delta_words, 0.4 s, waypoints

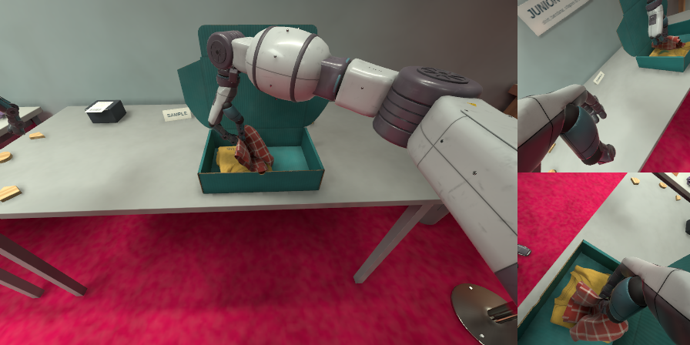R -63 364 573, 51 86 0, -86 51 -1, 0, tips 20 52 151, 28 69 155, 5 66 153. L -619 253 409, -1 100 1, -34 1 -94, 59, tips 21 -18 153, 30 -98 155, 6 -98 155. Base. Head -5 42. Camera 491, 0 67 74, 100 0 0

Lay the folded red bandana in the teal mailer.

R left 26 down 28 near 2 tipleft 5t504520492i501479491m501495498 L right 0 open 1t500500500i500499500m500500500 B500500500 E499499
